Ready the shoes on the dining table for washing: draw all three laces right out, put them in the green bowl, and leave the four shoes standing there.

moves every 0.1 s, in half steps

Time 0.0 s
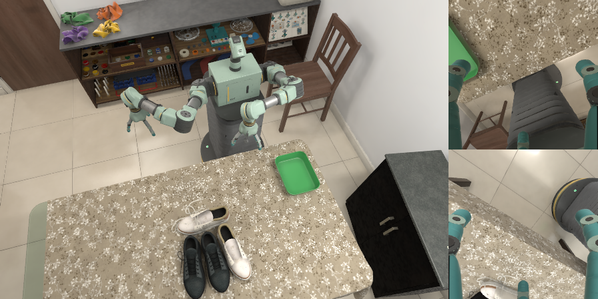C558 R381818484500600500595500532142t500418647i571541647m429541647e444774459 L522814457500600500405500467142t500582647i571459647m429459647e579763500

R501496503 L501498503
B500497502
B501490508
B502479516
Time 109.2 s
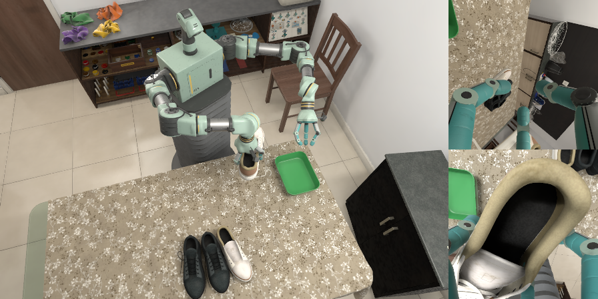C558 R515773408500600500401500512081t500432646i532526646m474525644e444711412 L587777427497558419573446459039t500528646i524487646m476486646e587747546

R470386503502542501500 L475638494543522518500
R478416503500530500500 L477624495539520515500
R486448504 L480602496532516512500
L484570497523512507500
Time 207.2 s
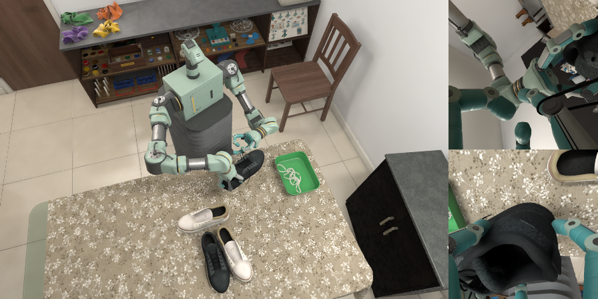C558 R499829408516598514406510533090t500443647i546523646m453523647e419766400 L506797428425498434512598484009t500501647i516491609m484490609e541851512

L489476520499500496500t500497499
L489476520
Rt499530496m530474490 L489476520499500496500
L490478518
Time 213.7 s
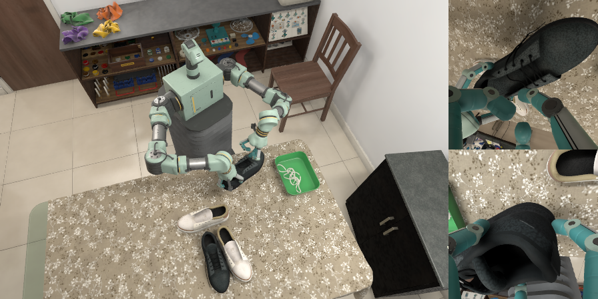C558 R499829408515598514406510533090t500443647i546522646m453522647e419766401 L524808429472593477571536561009t500500647i516491609m484490609e566788499

L469534484521498475500
L466538481524498470500
L464542480524500470500
L466540481524500470500
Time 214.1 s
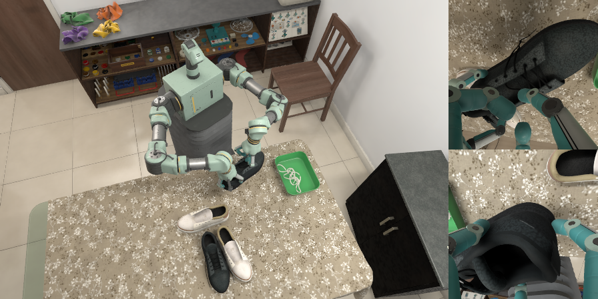C558 R499829408515598514406510533090t500443647i546522646m453522647e419766401 L520814426486598489574518565009t500500647i516491609m484490609e559783492

L475538486518500478500
L485532493
L494530500
L497528503
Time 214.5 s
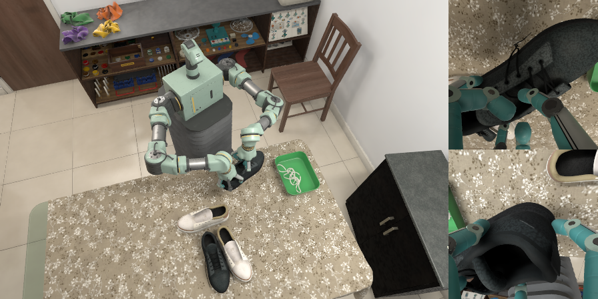C558 R499829408515598514406510533090t500443647i546522646m453522647e419766401 L517820424493600495575508566009t500500647i516491609m484490609e553781487

L497528503
L495526503e496532494
L490518497497500503500e493532496
L486508491494500506500e493532496
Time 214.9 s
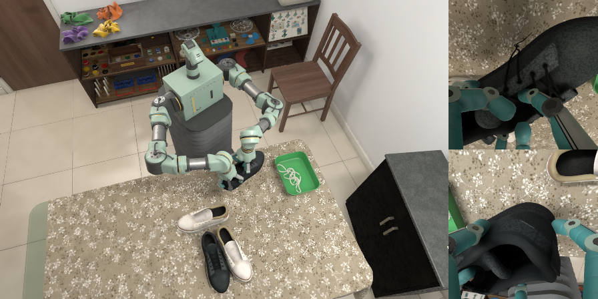C558 R499829408515598514406510533090t500443647i546522646m453522647e419766401 L517824424493600495575509566009t500500647i516491609m484490609e553785486

L483500488493498510500e490530493
L481498488490498511500e492526493
L480496485490498511500e491526495
L479496487487500513500e493530496
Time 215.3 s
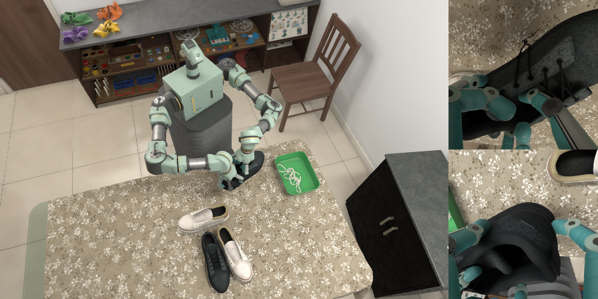C558 R499829408515598514406510533090t500443647i546522646m453522647e419766401 L514824421488599490574516566009t500500647i516491609m484490609e552789486

L484496491484500518500
L489496494477500524500
L496496499474500529500t500499499
L500496500471500533500
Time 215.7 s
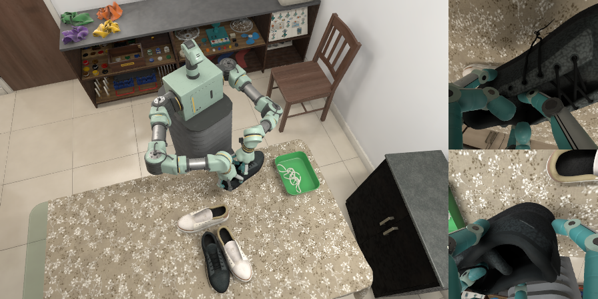C558 R499829408515598514406510533090t500443647i546522646m453522647e419766401 L512824419476595480571531563009t500500646i516491609m484490609e554796488

L499496502471500533500
L500496500471500533500
L498496499471500533500
L500496500470500534500e499594535
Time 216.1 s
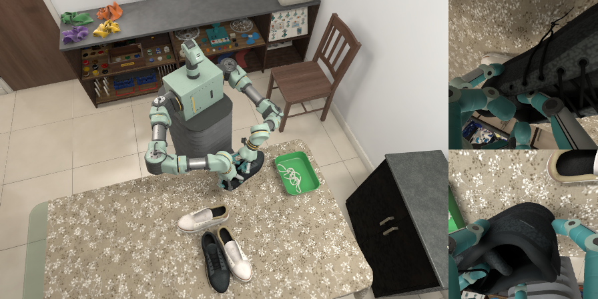C558 R499829408515598514406510533090t500443647i546522646m453522647e419766401 L511823419461586466564552557009t500500646i516491609m484490609e557807493

L499492502467498536500t500500501
L501490503466498540500
L501486503464498541500
L502484501463500543500
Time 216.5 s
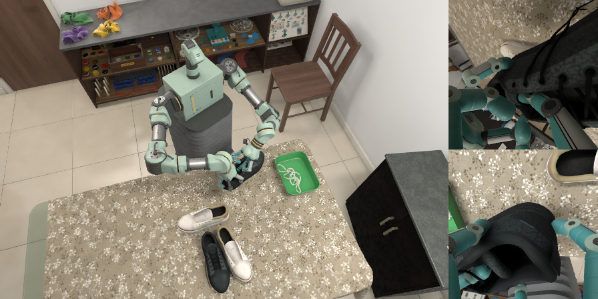C558 R499829408515598514406510533090t500443647i546522646m453522647e419766401 L510822418445569453551572546009t500499647i516491609m484490609e557822499

L502484501463500543500
L502482501463500543500e454596531
L501478503463498543500
L501472503461498542500
